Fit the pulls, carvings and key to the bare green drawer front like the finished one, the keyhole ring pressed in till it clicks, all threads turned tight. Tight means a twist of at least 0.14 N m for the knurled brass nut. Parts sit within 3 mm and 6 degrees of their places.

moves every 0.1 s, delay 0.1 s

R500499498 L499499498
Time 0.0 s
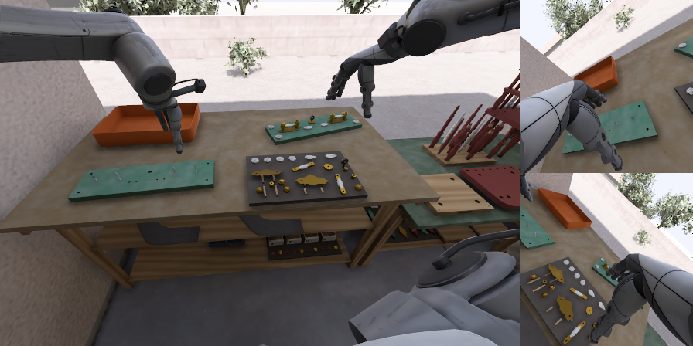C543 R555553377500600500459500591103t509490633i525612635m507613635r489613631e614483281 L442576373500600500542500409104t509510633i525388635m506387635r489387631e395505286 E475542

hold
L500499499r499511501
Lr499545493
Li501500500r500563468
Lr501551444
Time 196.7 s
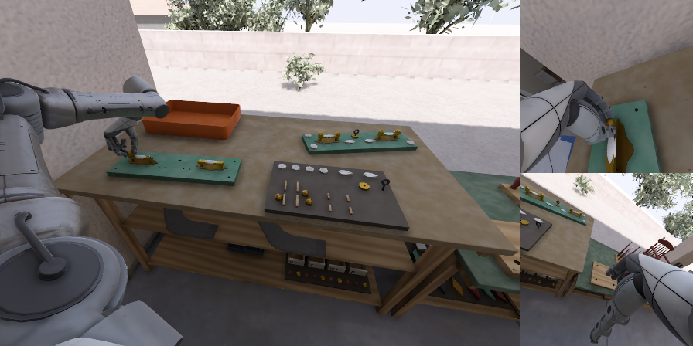C539 R652554270500600500549500587103t509490633i525612635m507613635r489613631e610484166 L377601411500600500594500534012t516464635i526436636m507436635r489456569e387534333 E529539

Lt501488496i499507498r500500497
L500498499501502500500t501488496r500500497
L500498499501507500500t501487497r500500497
L500498498500515500500t501488497r500499497
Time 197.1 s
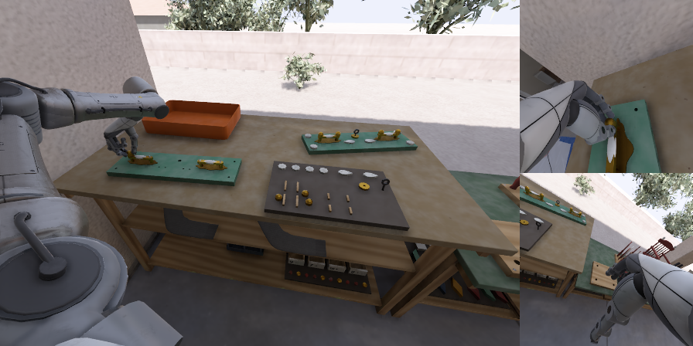C539 R652554270500600500549500587103t509490633i525612635m507613635r489613631e610484166 L378601411500600500595500530012t516464634i526436636m507436635r489456566e386533332 E529539

L499498499500526500500
L499499499500537500500t501489497r500499497
L499498499500547500500t501488496r500499497
L499499499500554500500t501486496i498507498m499505498
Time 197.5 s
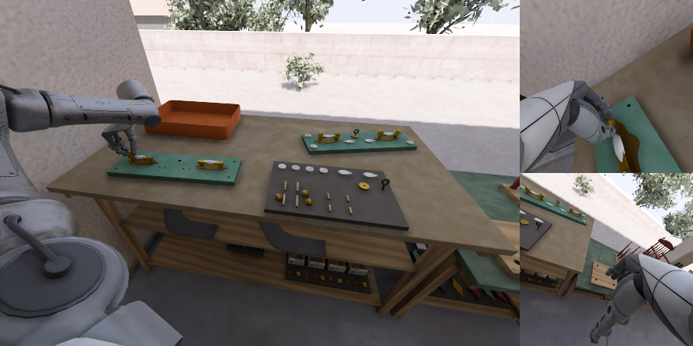C539 R652554270500600500549500587103t509490633i525612635m507613635r489613631e610484167 L377601411500600499598500479012t516464635i526437636m507436635r489455562e378528322 E529539

L499499499501556499500t502484495m499506498r500499498
L500498499501556499500t502483495r500499499
L500499499500556499500t502483495i498508497
L500499499500553499500t501484495
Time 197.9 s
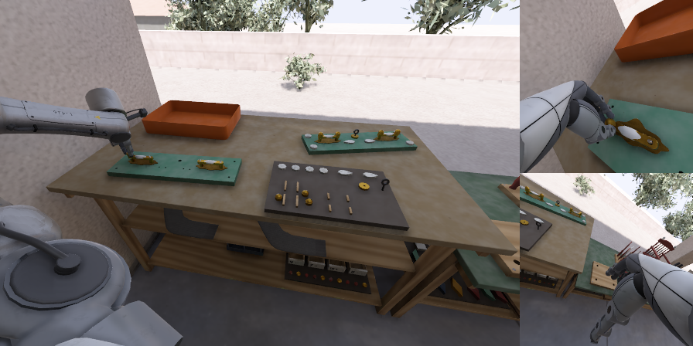C539 R652554270500600500549500587103t509490633i525612635m507613635r489613631e610484167 L378601411499600499551499414011t516464635i526436636m506436635r489454560e371520307 E529539

L499499499501544499500t501484495
L499499499501536499500t501484495
L499498499500532499500t501484495
L499499499500532499500t501484495
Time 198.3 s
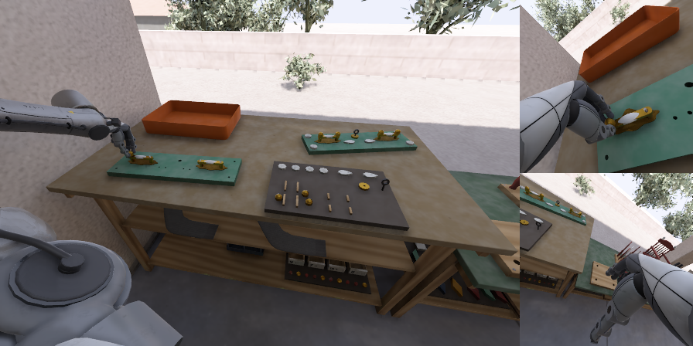C539 R652554270500600500549500587103t509490633i525612635m507613635r489613631e610484167 L377601411500600499495499400011t516463635i526436636m506436635r489454560e370518304 E529539

L499499499500532500500t501484495
L500499499500532500500t501484495
L500499499500535500500t501485495
L500499500499540500500t501485495
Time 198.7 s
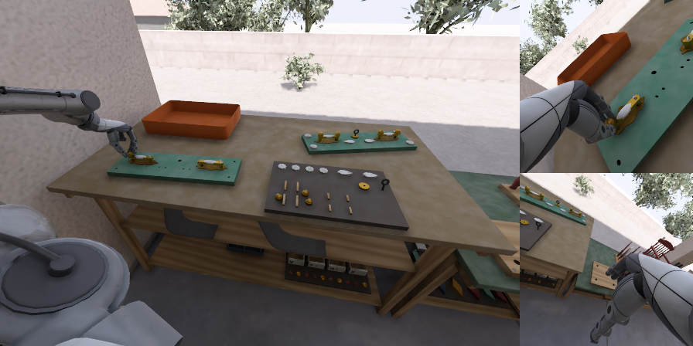C539 R652554270500600500549500587103t509490633i525612635m507613635r489613631e610484167 L377601411499600500449500414011t516463635i526436636m506436635r489454560e372521309 E529539

L501498500499545499500t500485495
L501498500500544499500t500485495e525520545
L501498499500540499500t500484495
L502498499499531500500t500485495
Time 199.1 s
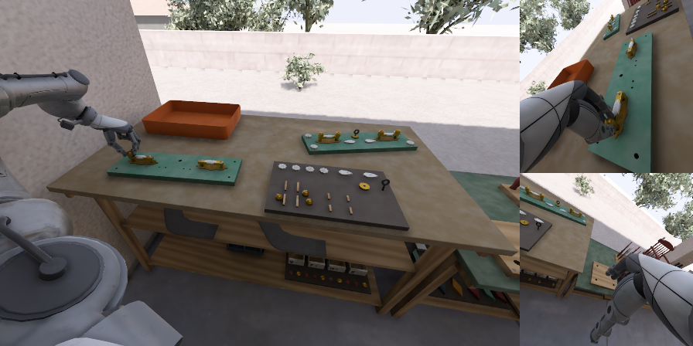C539 R652555270500600500549500587103t509490633i525612635m507613635r489613631e610484167 L377602411500600501409501460011t516463635i526436636m506436635r489454560e381529326 E529539

L502498498499521500500t500485495
L501498498499512501500t500484495
Lt500484495
Lt500484495
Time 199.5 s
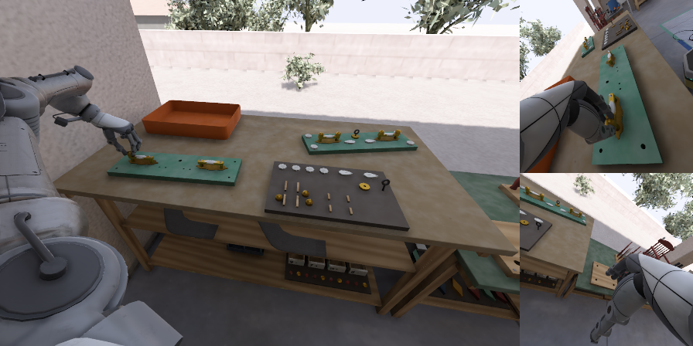C539 R652555270500600500549500587103t509490633i525612635m507613635r489613631e610484166 L377602411500600501402500479011t516464635i526436636m506437635r489454560e386534333 E529539

Lt500484495
L501498498499499500500t500487496i499507498m500504498
L502498498499495500500t500495499i500503499m500502499
L502498498500490500500t500501500i500499500m500499500
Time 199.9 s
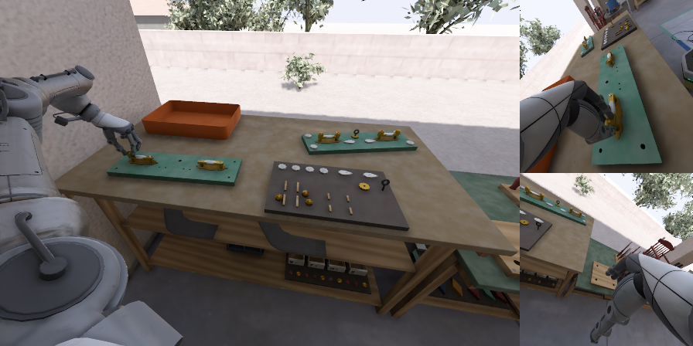C539 R652555270500600500549500587103t509490633i525612635m507613635r489613631e610484166 L377602411500600500403500476012t516465635i526437636m506437635r489454560e386534332 E529539

L501498498500480500500
L500498498500470500500i500498500m500499500
L500499497500460500500t500499499m500499500
L499499497500454501500t500501499i500497500m500497500
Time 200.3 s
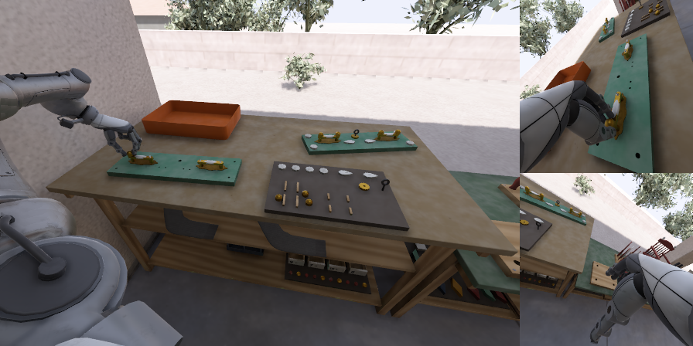C539 R652555270500600500549500587103t509490633i525612635m507613635r489613631e610484166 L377602411500600499421499439016t516467635i526435636m506435635r489454560e377526319 E529539

L500499497501456501500t500503499i500495500m500495500r500501503
L500498498502462500500m500496500r500501506
L500498499502466500500t500501500i500498500m501497500r500501506
L500498499501467500500m501500500r500501506
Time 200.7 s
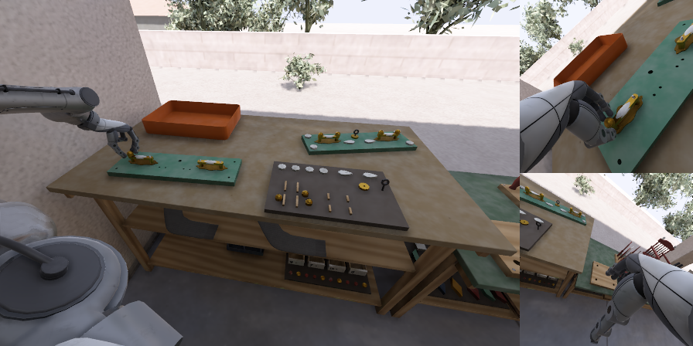C539 R652555270500600500549500587103t509490633i525612635m507613635r489613631e610484167 L377602411500600499468499405024t515469634i526430636m506429635r489455566e371520306 E529539

L502498499501468500500r500501505
L502499499501468500500r500501504
L501499499502465501500
L500499499501459501500
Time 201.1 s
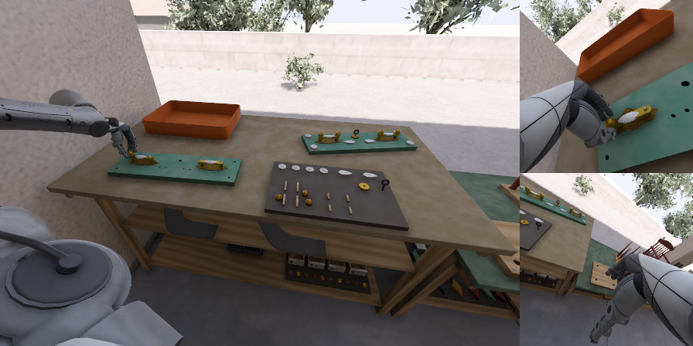C539 R652555270500600500549500587103t509490633i525612635m507613635r489613631e610484167 L377602411500600499516499401023t515469634i526430636m507430635r489456571e370518304 E529539

L500498499501454500500
L501498500501451500500
L501499500501448501500
L501499499500448501500
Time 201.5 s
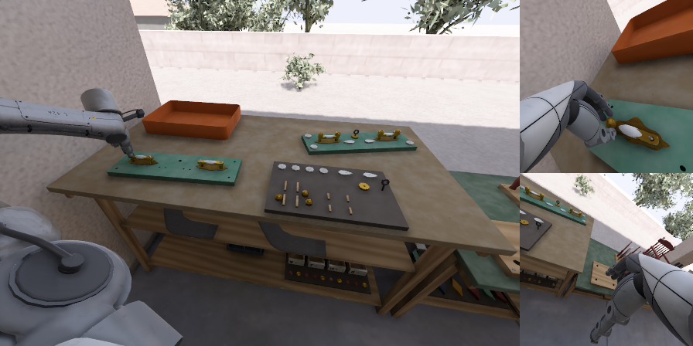C539 R652555270500600500549500587103t509490633i525612635m507613635r489613631e610484167 L377602411501600501577500436023t515469634i526430636m507430635r489456571e373523312 E529539

L500499499499452500500
L501499499499459500500
L501499498499467501500
L501499498499476501500
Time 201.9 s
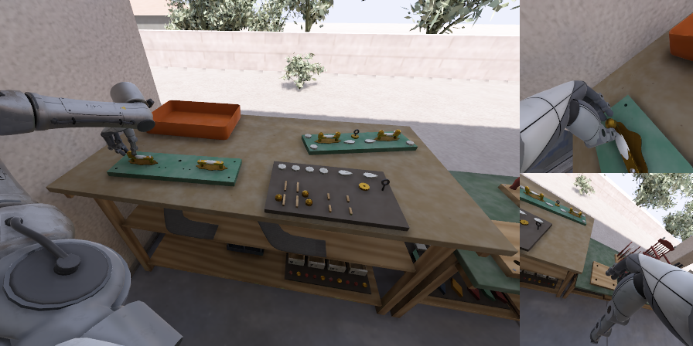C539 R652555270500600500549500587103t509490633i525612635m507613635r489613631e610484166 L377602411500600501600500492023t515469634i526430636m507430635r489456571e379530323 E529539

L501499498499484500500
L501500498499490500500e508503510
L500500499499494500500
hold
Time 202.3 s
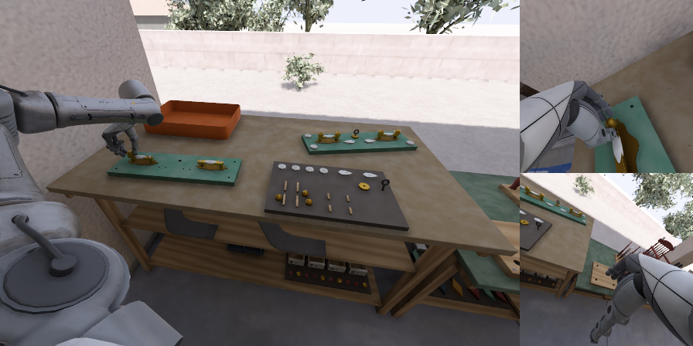C539 R652555270500600500549500587103t509490633i525612635m507613635r489613631e610484167 L377602411500600500600500510023t515469634i526430636m507430635r489456571e382532328 E529539

hold
hold
L500498499
L500498500
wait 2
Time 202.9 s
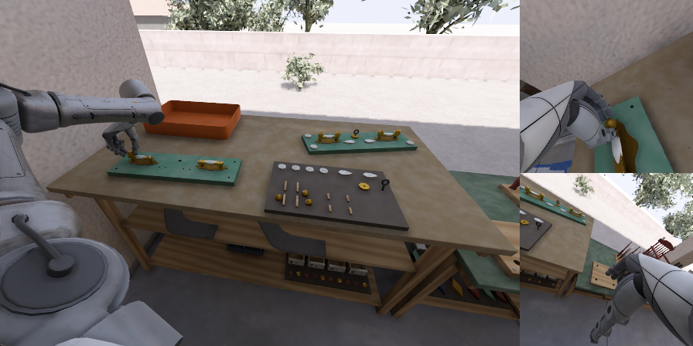C539 R652555270500600500549500587103t509490633i525612635m507613635r489613631e610484167 L377602411500600500599500510023t515469634i526430636m507430635r489456571e382532328 E529539

hold
Lt500497500i500505500m500503500
L500499499t501496500i500506500m500505500
Li500506499m500505500
Lt500501500i500506500m500505500
